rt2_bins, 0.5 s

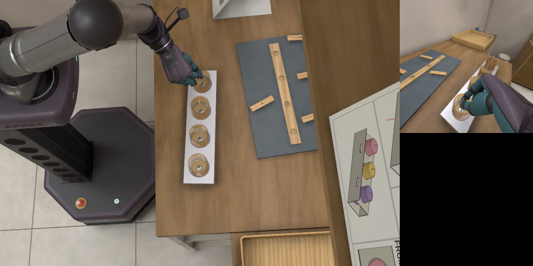R 491 53 892, 46 10 -88, 20 -98 0, 0, tips 15 39 125, 17 52 126, 7 44 71, -10 41 63, -21 39 57. Base. Camera 557 -516 2010, -6 33 -94, 100 -5 -8

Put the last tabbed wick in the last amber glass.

0 128 128 128 128 128 128 222 128 118 128 126 139 128 128 128 129 128 128 129 128 128 129 128 128 128
